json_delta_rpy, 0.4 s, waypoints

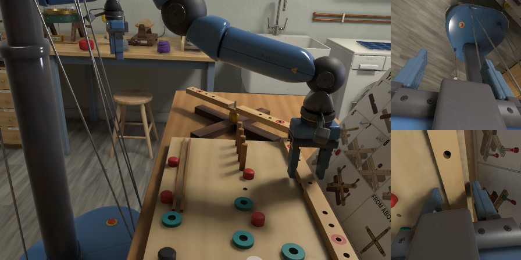R 441 -552 49, 0 0 -100, 91 -42 0, 54. L 165 205 176, 0 0 -100, 0 -100 0, 94. Base. Camera -48 -1035 438, 36 83 -42, 92 -39 3

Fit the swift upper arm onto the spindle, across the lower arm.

{"right": {"position": {"x": -0.2, "y": -0.3, "z": -6.9}, "rotation": {"roll": -0.4, "pitch": -0.1, "yaw": -0.4}}, "left": {"position": {"x": 0.0, "y": 0.4, "z": -0.2}}, "base": {"forward": -0.1, "left": -0.5, "turn_left": 0.0}}
